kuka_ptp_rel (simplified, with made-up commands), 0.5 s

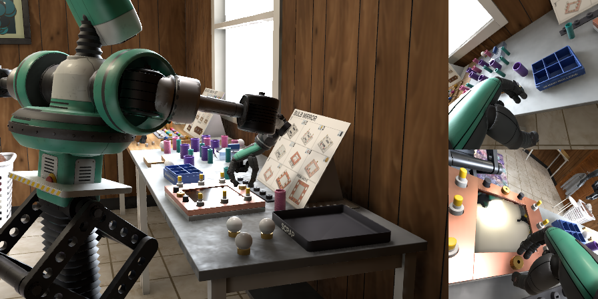R joints 85 30 -90 63 122 -79 -96, 530 -105 819, 0 3 -100, -51 86 3, 31, tips 15 24 124, 23 70 126, 6 70 125, -10 40 66, -22 39 59. L joints 96 99 -94 126 73 -49 23, 441 358 915, 1 0 -100, -99 17 -1, 61, tips 15 -9 125, 24 -85 125, 6 -84 125, -10 -41 66, -21 -39 60. Torso joints 226. Base. Camera -628 -1108 1222, 72 67 -19, 68 -73 -1

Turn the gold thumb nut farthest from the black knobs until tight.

R: PTP_REL {A1 2.19, A2 -19.72, A3 -5.32, A4 -24.03, A5 -8.39, A6 -24.53, A7 -43.42}
R: GRIP(30.8)
L: PTP_REL {A1 -0.06, A2 -0.14, A3 -0.06, A4 0.04, A5 -0.24, A6 -0.02, A7 0.24}
